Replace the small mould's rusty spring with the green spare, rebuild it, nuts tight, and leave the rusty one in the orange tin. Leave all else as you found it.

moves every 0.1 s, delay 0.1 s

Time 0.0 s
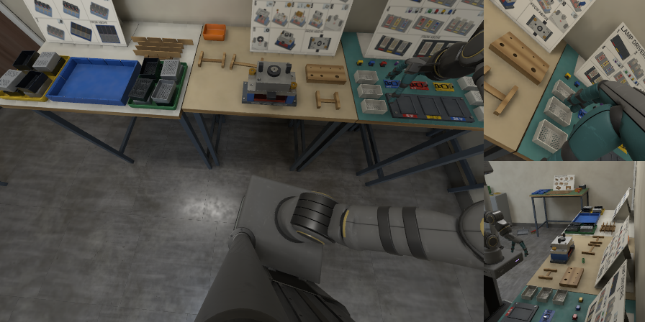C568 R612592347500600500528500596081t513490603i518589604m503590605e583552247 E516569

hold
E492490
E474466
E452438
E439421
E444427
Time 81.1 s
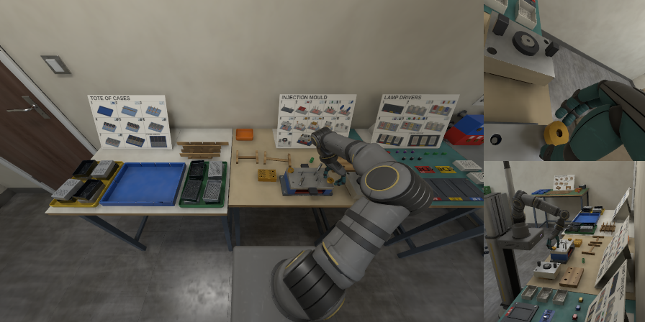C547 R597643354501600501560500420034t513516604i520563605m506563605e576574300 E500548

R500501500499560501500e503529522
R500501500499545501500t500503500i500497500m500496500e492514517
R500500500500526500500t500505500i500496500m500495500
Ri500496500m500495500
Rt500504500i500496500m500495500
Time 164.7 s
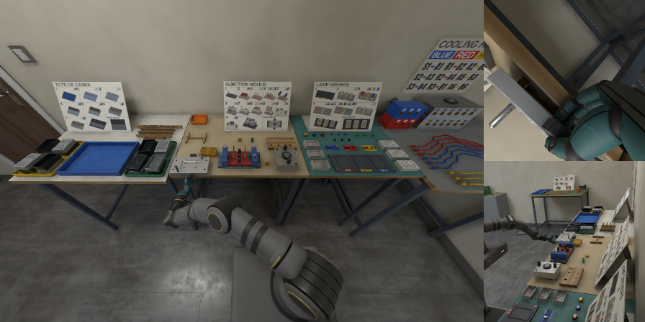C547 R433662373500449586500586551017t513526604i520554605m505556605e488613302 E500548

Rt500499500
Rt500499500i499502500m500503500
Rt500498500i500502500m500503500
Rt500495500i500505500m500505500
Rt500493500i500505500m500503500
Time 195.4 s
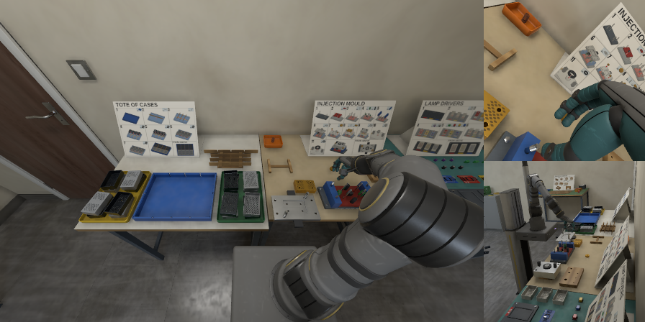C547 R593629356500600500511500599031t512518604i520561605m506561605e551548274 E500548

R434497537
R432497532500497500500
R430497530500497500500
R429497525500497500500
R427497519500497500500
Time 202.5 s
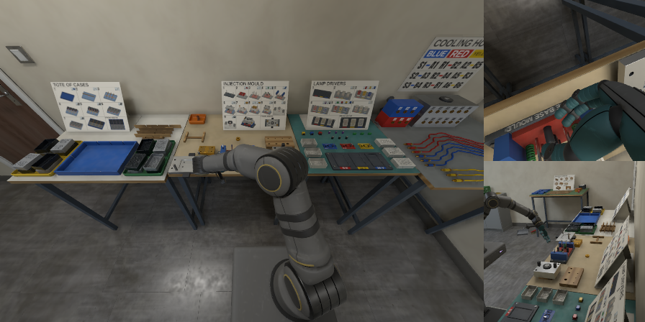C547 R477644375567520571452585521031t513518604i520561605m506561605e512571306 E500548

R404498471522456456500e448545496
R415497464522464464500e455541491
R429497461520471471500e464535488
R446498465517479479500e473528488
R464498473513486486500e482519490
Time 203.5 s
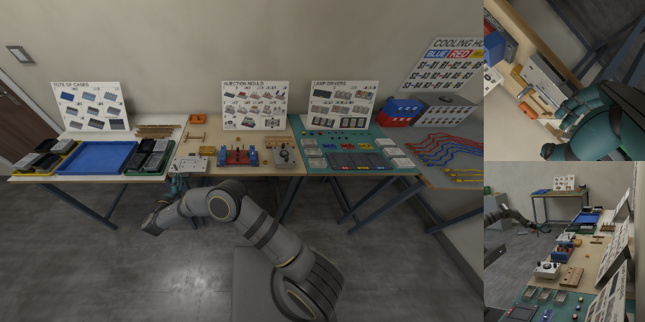C547 R430641357500459591500591541031t513518604i520561605m506561605e491591301 E500548

hold
hold
R502499501
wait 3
R501506500501500500500
R501514499502500500500
R501529498504500500500
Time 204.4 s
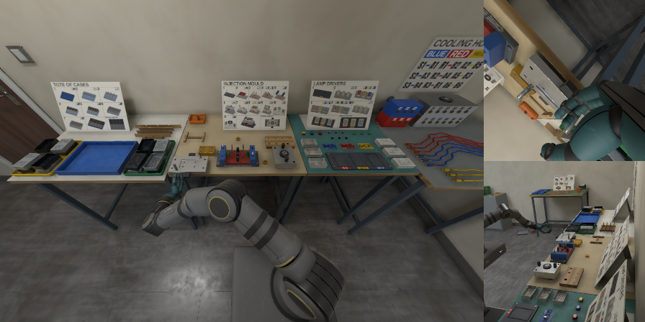C547 R430643357500458591500591542031t513518604i520561605m506561605e491592301 E500548

R501540498506500500500
R501546504507500500500
R501544510506500500500
R501532515
R501519516
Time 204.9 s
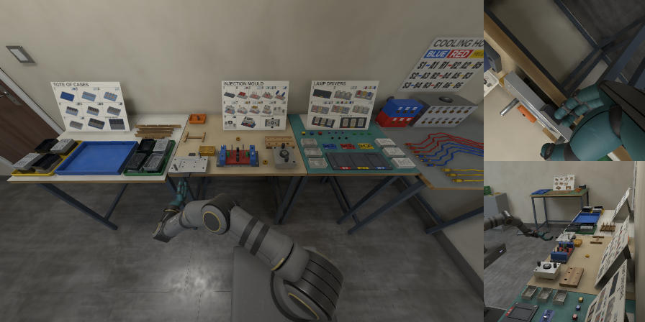C547 R430660359500450587500587550031t513518604i520561605m506561605e485608299 E500548

R501508511500499500500
hold
hold
hold
hold
hold
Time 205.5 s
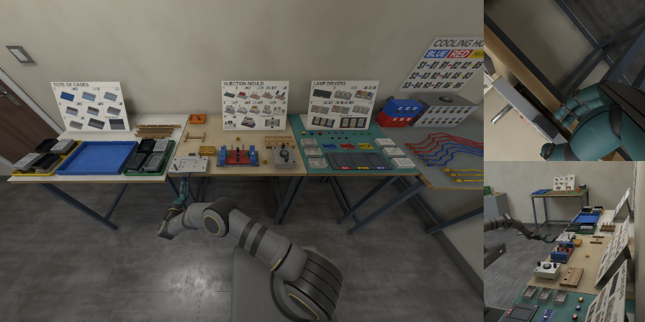C547 R430662362499450587500587550031t513518604i520561605m506561605e485610299 E500548

R501499506e502503504
R501499511
R502499518
R501499521
R501499523
R501499522
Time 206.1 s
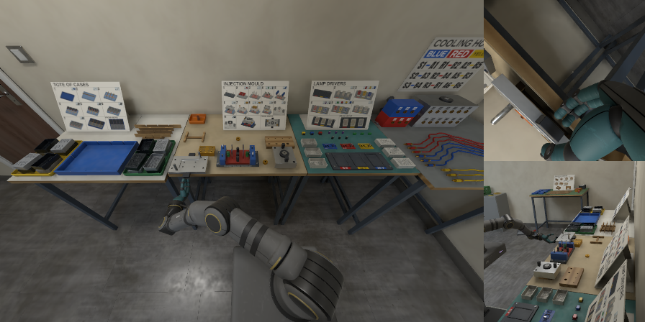C547 R430662368500450587500587550031t513518604i520561605m506561605e487613301 E500548

R501499520
R501500516
R501500510
R501499505
hold
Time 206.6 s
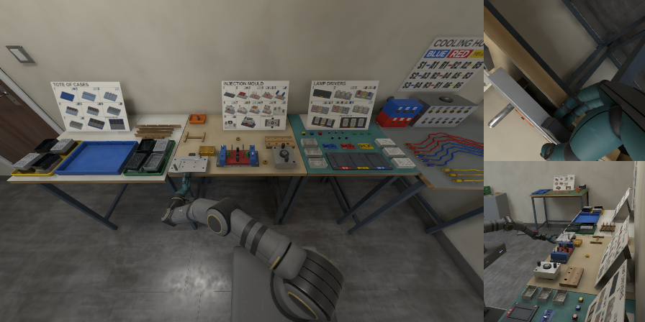C547 R430662375499450587500587550031t513518604i520561605m506561605e487615301 E500548

Rt500503500i500498500m500498500
Rt500505500i500496500m500495500
hold
Rt500504500i500496500m500495500
Rt500503500i500496500m500495500
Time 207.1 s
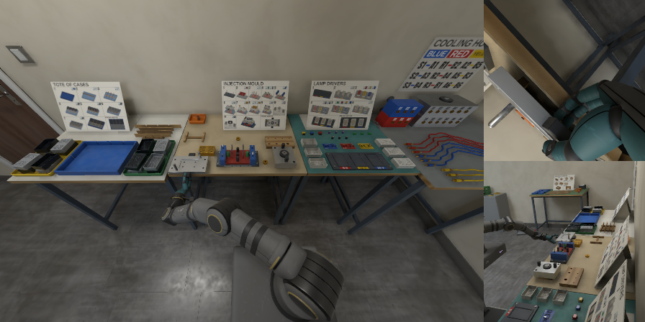C547 R430662375499450587500587550022t513522604i520557605m506557605e487615302 E500548

Rt500503500i500496500m499500500
R501499500501500500500t500503500i500501500
Ri499499500m500497499
Rt501511497i499493498m500491497
Rt502519493i498488496m500487495
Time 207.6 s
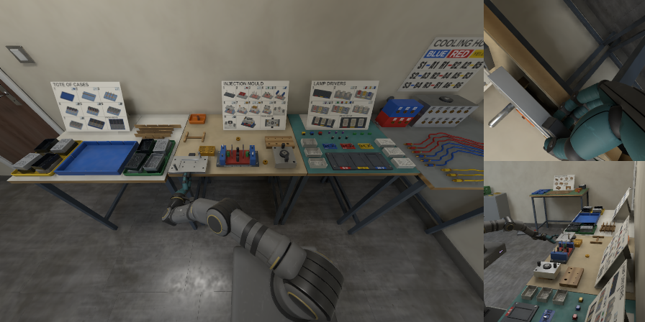C547 R430662375499450587500587550018t513525604i520555605m506556605e487616301 E500548

Rt502522491i498487496m499486494
Rm499485494
hold
hold
hold
hold
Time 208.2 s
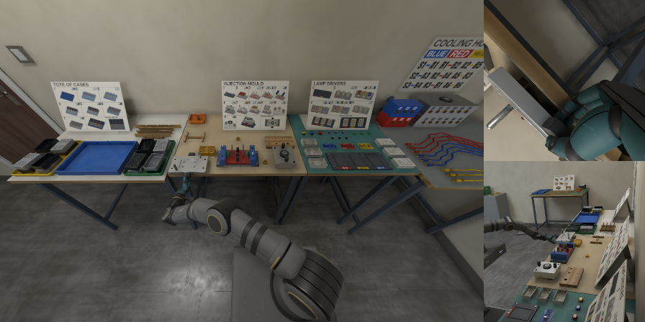C547 R430662375499451587500587549016t513527603i519555605m506556605e487615301 E500548

R500498500
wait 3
R501496500
R501494500
R501490500
R501487500
R501486500
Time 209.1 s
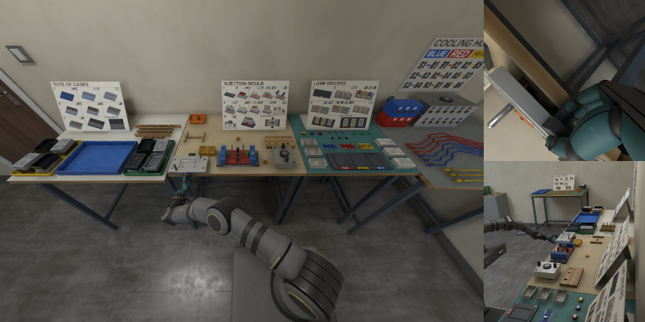C547 R430661375499451587500587549016t513527603i519555605m506557605e488613302 E500548

R502488501t501519493i499487496
R502490502
hold
R501494501504500501500
hold
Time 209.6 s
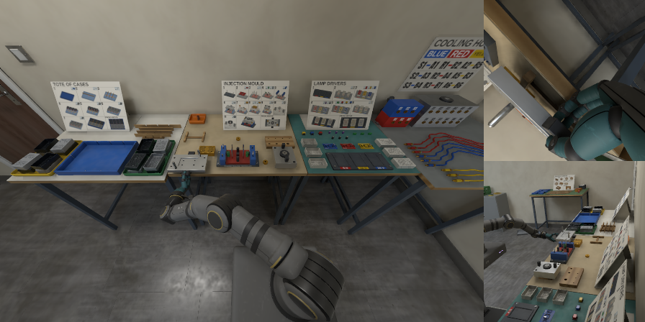C547 R430658375499452587500587548017t513527603i520555605m506557605e488611302 E500548

hold
R502493500
R502488500
R502477500
R501468500
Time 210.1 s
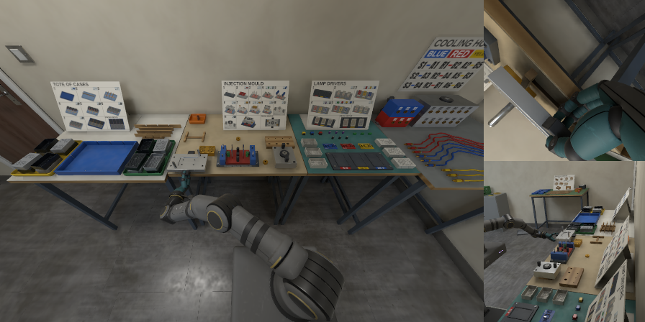C547 R430656375499450587499587550017t513527603i520555605m506557605e488609302 E500548

R502460500e507475506
R504456501
R512455503
R521458505
R534467507503501500500
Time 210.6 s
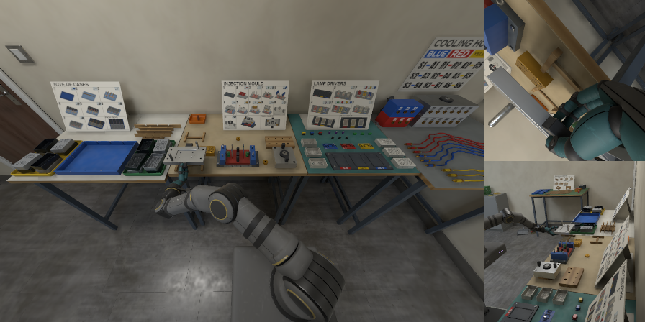C547 R432640375499450587499587549017t513527603i520555605m506557605e493594305 E500548

R544478510
R550488512e529470509
R553494513503500500500e529475509
R554496513e528478508
R555497513
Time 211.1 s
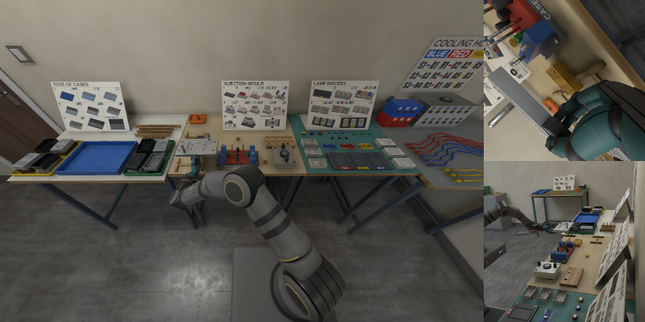C547 R451633379499450587499587550017t513527603i520555605m506557605e506580308 E500548

R555497513
R554497513503500500500
R554497513
R554496512
R554496512e525488501
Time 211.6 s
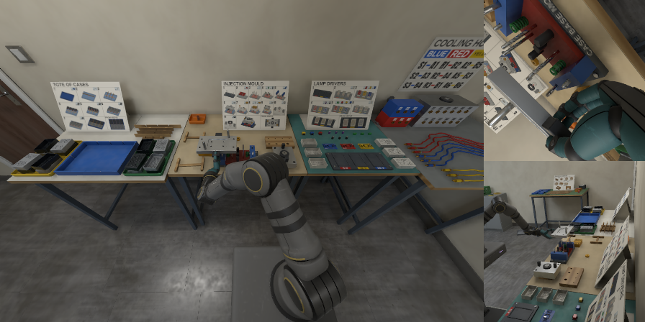C547 R475634385498449586499586551017t512527603i520555605m506557605e516572309 E500548

R552497512503501500500
R543503510
R532509508
R518512504
R509510502
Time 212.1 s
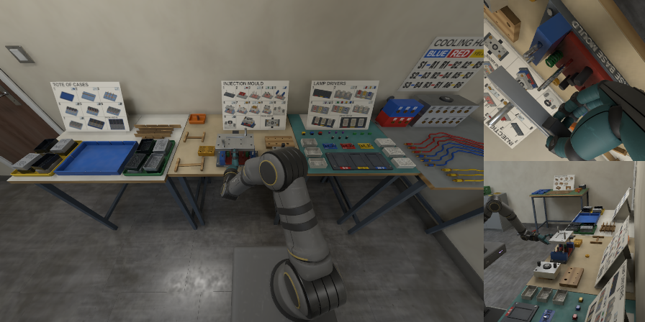C547 R493636389499449586500586551017t512527603i520555605m506557605e523571311 E500548

R503505500
hold
Rt501519493m499483493
hold
hold
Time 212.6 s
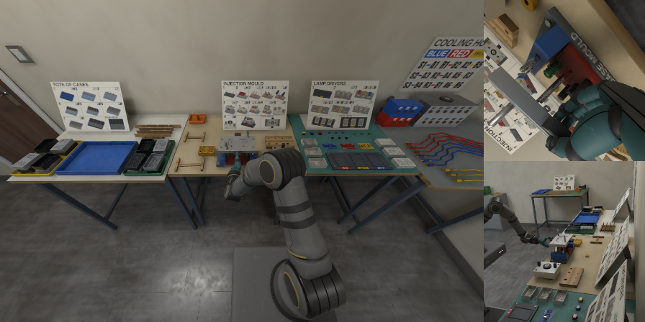C547 R494639389499449586500586551017t512527603i520555605m506557605e523572312 E500548

hold
hold
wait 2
R501498501502498502500
R501499501
R502499501502498502500
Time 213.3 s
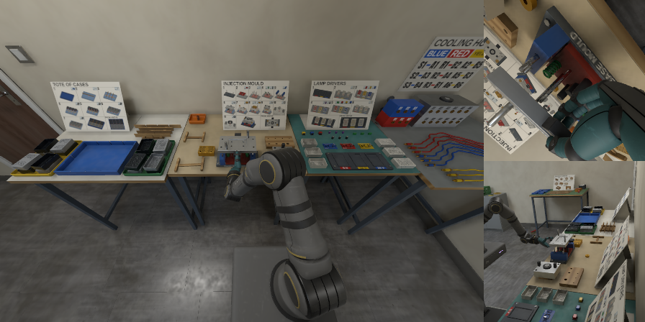C547 R494639390498449586498586551017t512527603i520555605m506557605e523572312 E500548

R502498501
hold
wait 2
R500497500
R500498500
R500500500
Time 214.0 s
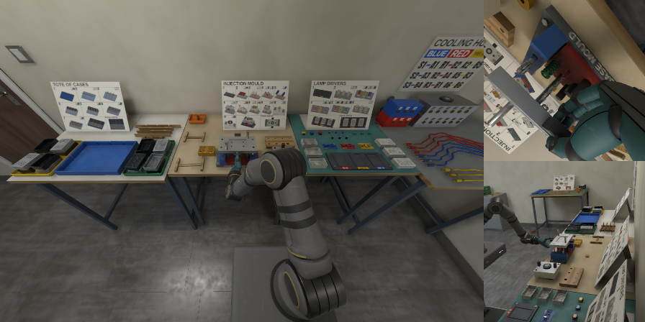C547 R494640390498449586497586551017t512527603i520555605m506557605e523572312 E500548

R501501500
R501502500
R502502500
hold
hold
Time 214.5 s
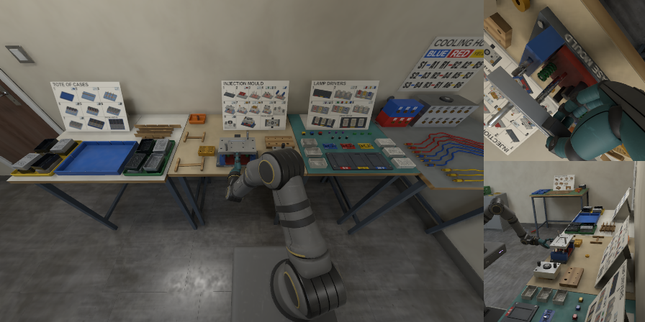C547 R494642390498449586497586551017t512527603i520555605m506557605e523574313 E500548

hold
R501499500502499501500t502519493
R501501500
R500503500
R500503500
R500503499
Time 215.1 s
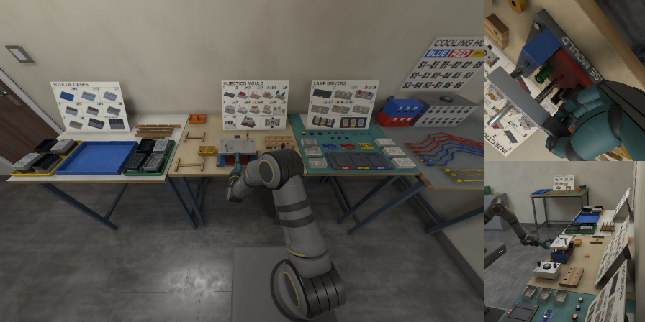C547 R494643390498449586496586550017t512527603i520555605m506557605e523575314 E500548

R502503499
R502503499
R502502500
R501502501
R501502501
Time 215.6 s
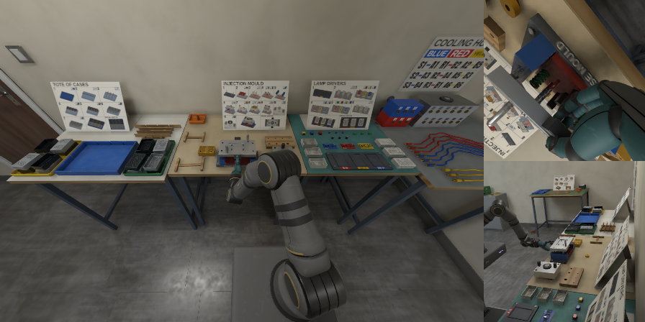C547 R494646389498449586496586550017t512527603i520555605m506557605e522577315 E500548

R500503501
R500503500
R500503499
R501503498
R502504499
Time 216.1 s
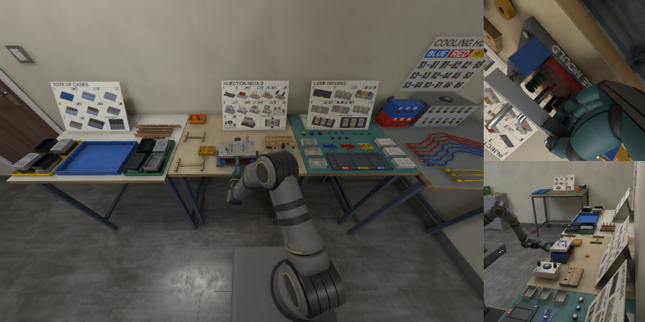C547 R494648390498449586496586551016t512527603i520555605m506557605e521579316 E500548

R502503500
R502503500t503518494
R501502500
R500501500
hold
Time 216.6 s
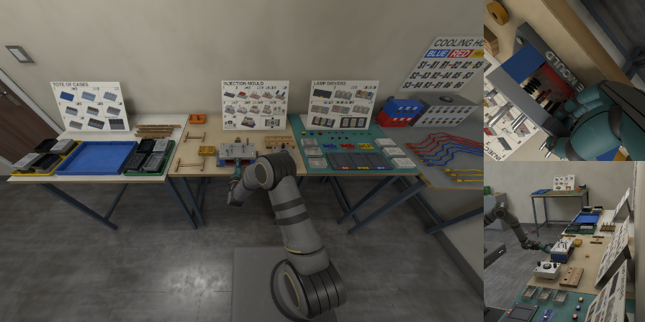C547 R494651390498449586496586551017t512526604i520555605m506557605e521581317 E500548

hold
R501501499499500500500t502515495i499491497m498487495
Rt501505499i500497500m499496499
Rt500499500i500501500m500501500
Rt500499500i500502500m501502500
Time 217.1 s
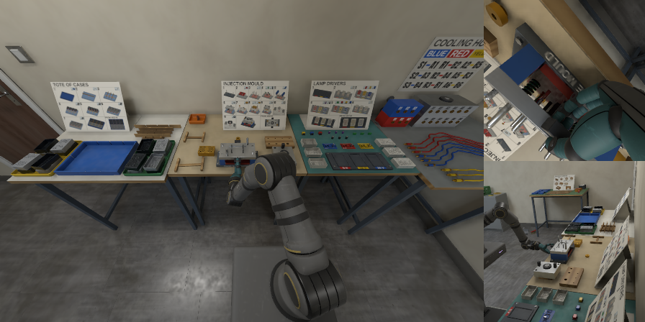C547 R494651390498450587496587550018t512525604i520555605m506556605e521581317 E500548

Rt500499500i500502500m501503500
Rt500499500i500503500m500504500
Rt500496500i500504500m500504500
Rt500494500i500504500
Rt501494500m499502500
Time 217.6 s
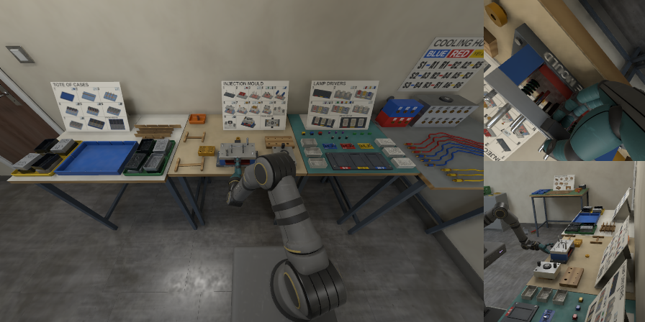C547 R494651390498450586496586550026t512521604i520559605m506561605e521581317 E500548

Rt501496500i500502500
Rt500499500
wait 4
R500500501
hold
hold
R501500501
hold
hold
Rt500505500i500495500m500496500
hold
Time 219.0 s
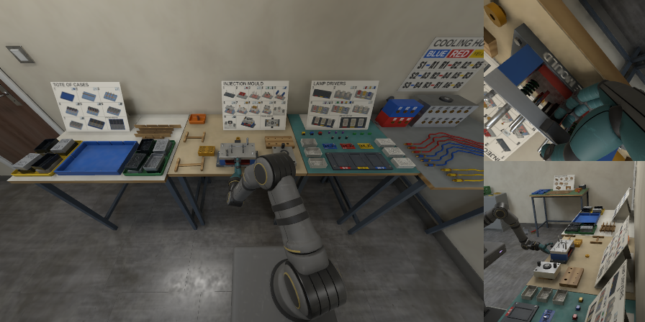C547 R494652390498450586496586550031t512517604i520561605m505560605e521581317 E500548

Rm500495500
Rt500504500i500495500m500495500
Rt500499500i500495500m500495500
Rt500498500m500495500
Ri500495500m501500500
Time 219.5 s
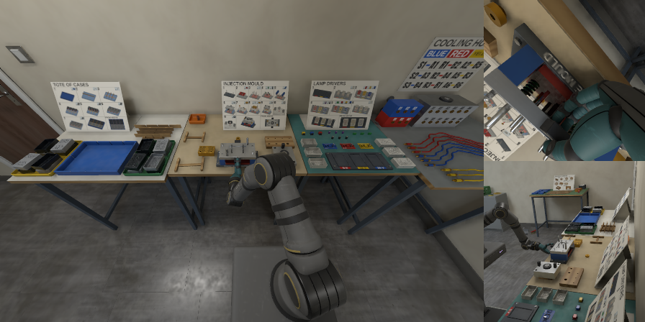C547 R494652390498450586496586550021t512520604i520553605m505554606e521581317 E500548

Rt501507499i499498499m500498499
Rt501517496i498494498m500494497
Rt502525492i498490496m499489495
Rt502524491i498488495m499488494
Rt502523492m499486494
hold
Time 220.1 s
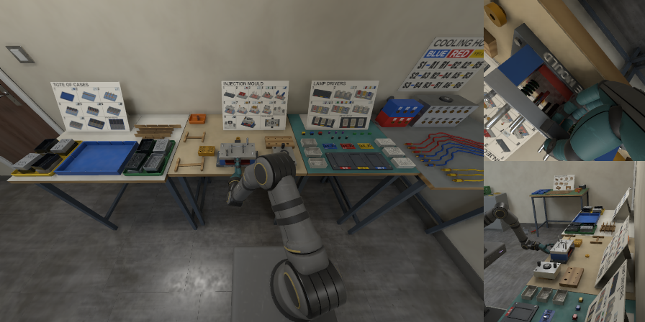C547 R494652390498450587496587550016t513524604i520551605m506554605e521581317 E500548

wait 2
R501499501
R501499502
hold
R501499503
R500500502
R500500501
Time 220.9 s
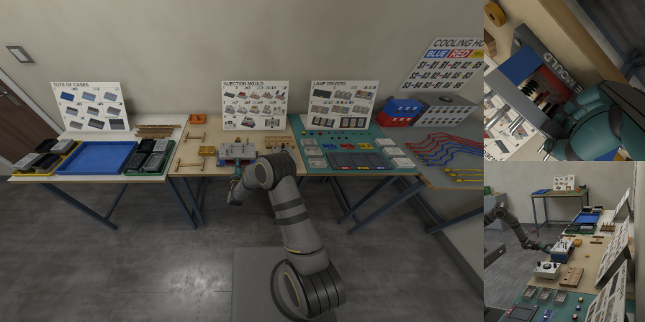C547 R494652390498451587496587549016t513523604i520551604m506553605e521581317 E500548

hold
R501501500
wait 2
Rt501512497i499495499m499493498
Rt500501500i500500501m500500501
Rt500499500i500501500m500501500
Rt500499500i500502500m500502500
R501500501t500499499i500502499m500503499
Rt500499500i500503500m500504500
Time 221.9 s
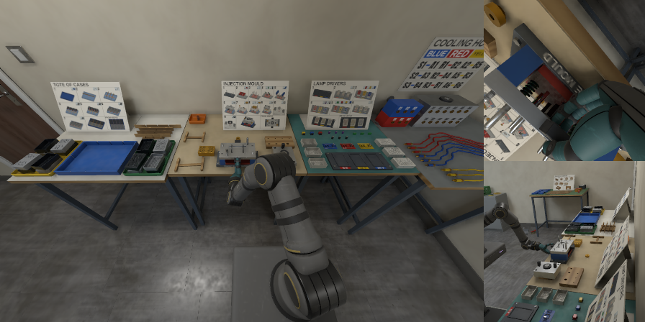C547 R494652390498450587496587550021t512520604i520553605m506554605e521581317 E500548

Rt500496500i500506500m500507500
Rt501496500i500506500
Ri500505500
Rt500499500m500506500
Ri500502501m500506501
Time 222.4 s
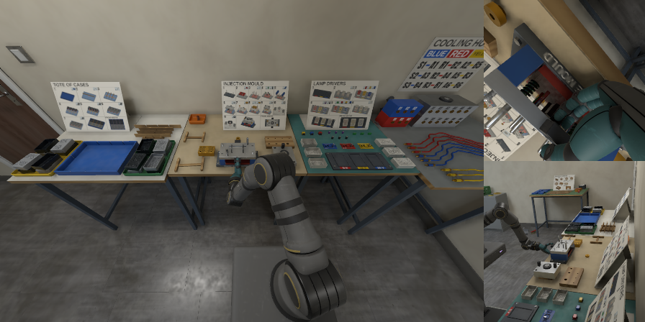C547 R494652390498450586496586550031t513516604i520561605m505559605e521582318 E500548

Rt500501501m500507501
hold
Rt500501500m500507501
Rm500507501
Rm500508501
R500501499
R500501494e502501501
R501501486m500508501
R501500477m500506501
R501494471m500499500
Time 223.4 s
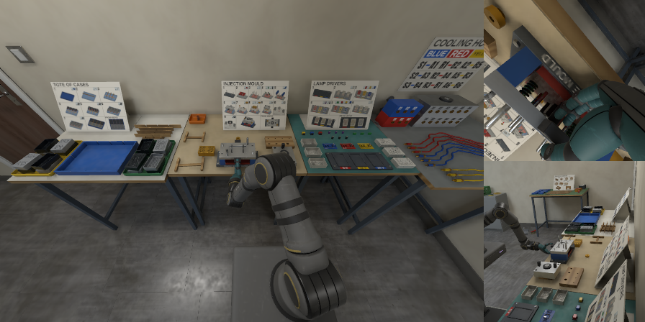C547 R494652387498450587496587550034t513517604i520561606m505567606e521581317 E500548

R501486468m500495500
R501477471
R501469477m500496500
R501468485
R501474491
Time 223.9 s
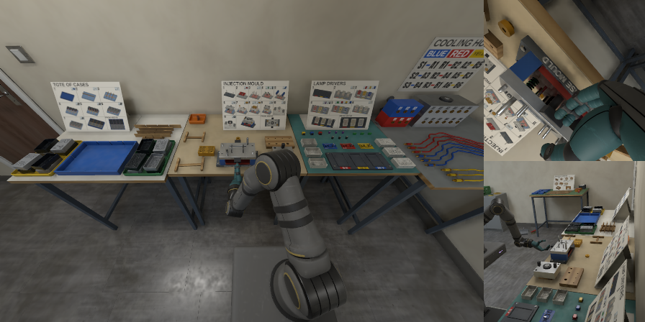C547 R494644375498450587496587550032t513517604i520561606m505562606e522571310 E500548

R501484495
hold
hold
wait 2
R504500502500501500500
R512500504500505500500
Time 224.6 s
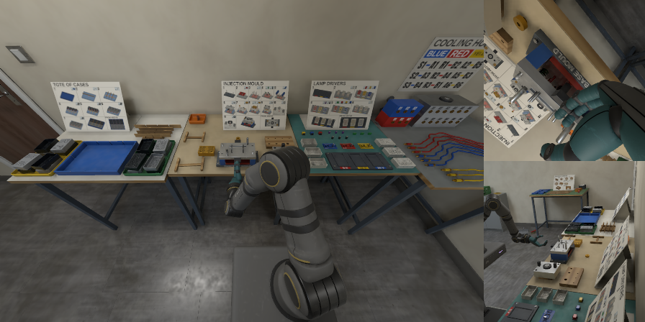C547 R494638373498450586496586550032t513517604i520561606m505561606e522567308 E500548

R523499508499510500500e507500503
R537499512497516500500e511498502
R551499514495522500500e514496501
R564500513494528500500e515495500
R576501510492533501500e517495499
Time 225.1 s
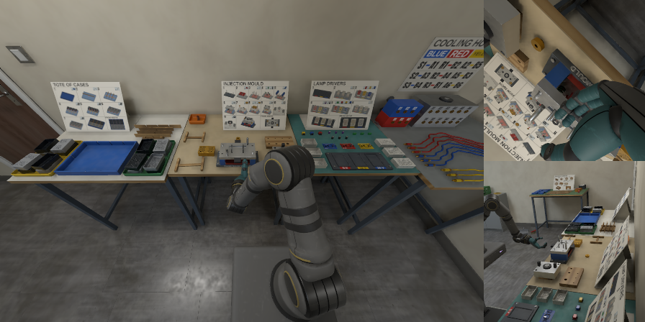C547 R509639377516453587507588547032t513517604i520561606m505561606e527567308 E500548

R585502504491538503500e520494498
R592503496489542506500e522493497
R595505485488545510500
R595507474488548514500
R589509463489551519500
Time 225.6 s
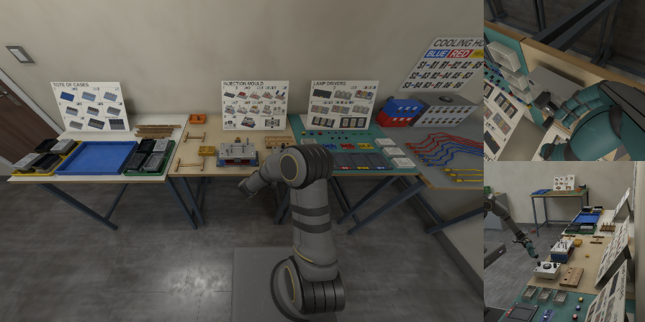C547 R548641375567469568521595523032t513517604i520561606m505561606e537563307 E500548

R579511455490552524500
R565513451493552528500
R551513452497551532500
R537513456502550535500e524491484
R524510465507548538500e522490481
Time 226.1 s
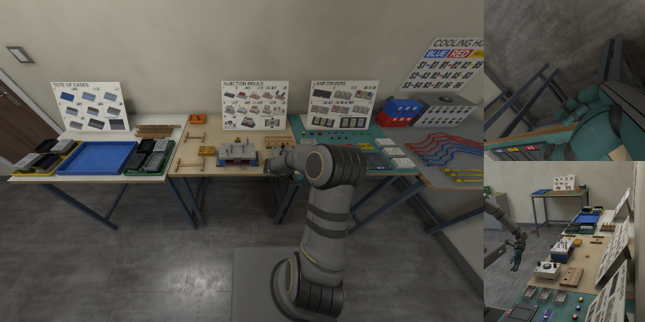C547 R580647354600508502492600505031t513517604i520561606m505561606e549560301 E500548

R514505477513546538500e520491480
R508499491518544537500e520491479
R507491504523542535500e518492479
R510484515527539533500e516492479
R516477522530536529500e514493478
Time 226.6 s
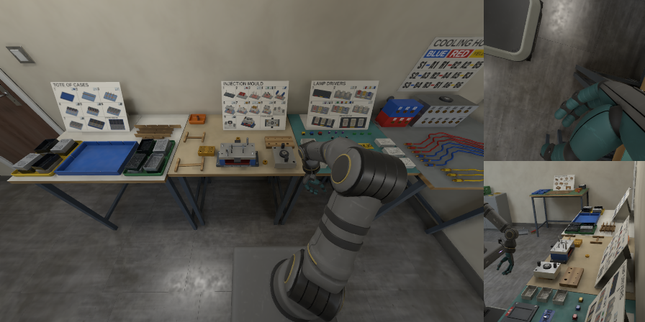C547 R584649345562563454456577546031t513517604i520561606m505561606e556556293 E500548

R524471525530534525500e512494479
R531467523530532521500e511495480
R538465519528529517500e509495481
R543466512526526513500e508496482
R545469506523523510500e507497484
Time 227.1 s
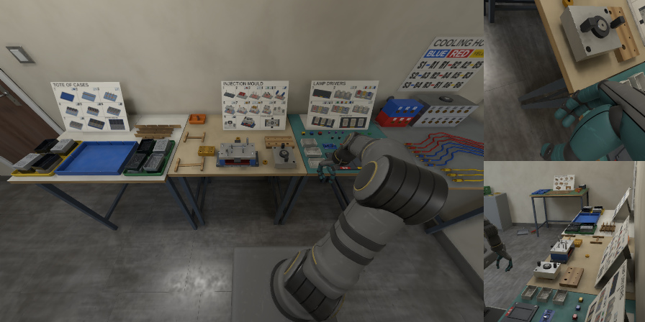C547 R594638355515594471471533590031t513517604i520561606m505561606e561554284 E500548

R544472501520520507500e506497486
R539476498517517505500
R533480497514513503500
R526485497511510502500
R517490497507507501500
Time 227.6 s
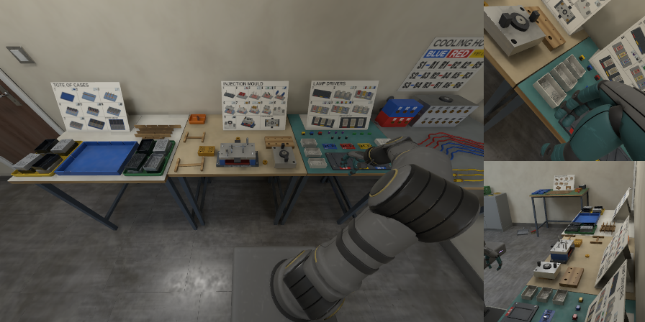C547 R611627356501600496495504600031t513517604i520561606m505561606e563553279 E500548

hold
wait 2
R500500501
hold
B501501500
B503507500
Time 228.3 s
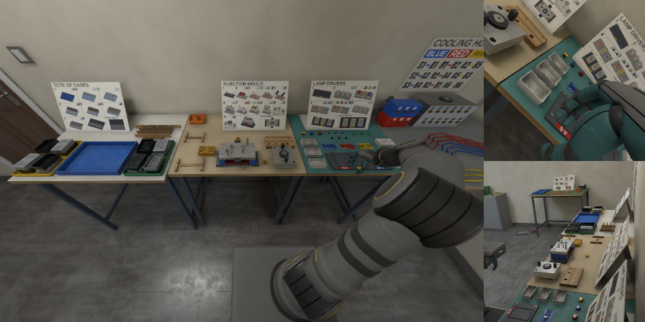C547 R614625356500600500500500600031t513517604i520561606m505561606e563553279 E500548

B508515500
B513525500
B518534500
B521542501
B525549501
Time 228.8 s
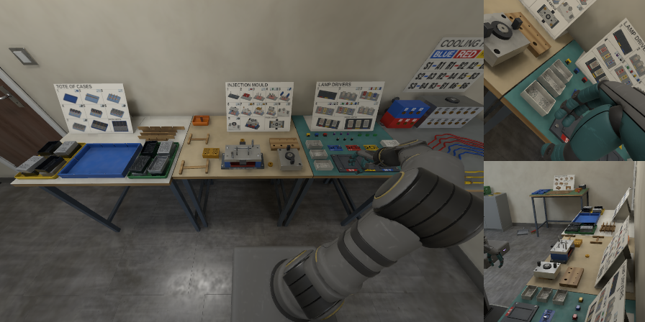C547 R614625356500600500500500600031t513517604i520561606m505561606e560553280 E500548

B528555500
B530559500
B532562501
B533563501
B532563500
